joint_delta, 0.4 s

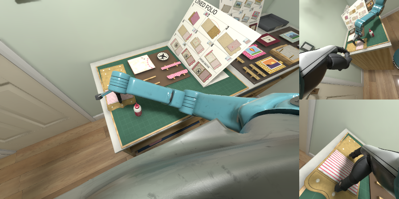R joints 42 8 -54 98 2 -88 61, 511 -13 32, 3 8 -100, 100 -8 2, 96, tips 15 -14 122, 21 104 125, 4 108 124. L joints 52 93 -25 120 117 -71 -26, 380 340 295, 0 0 -100, -58 82 0, 0, tips 32 -78 94, 29 -110 121, 5 -40 64. Torso joints 293. Base. Camera 135 -28 531, 46 -21 -86, -41 -91 0

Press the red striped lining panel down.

R483515476568518437459500t500500500i500504499m500500500 L500499500499499499500500t500500500i500500500m500500500
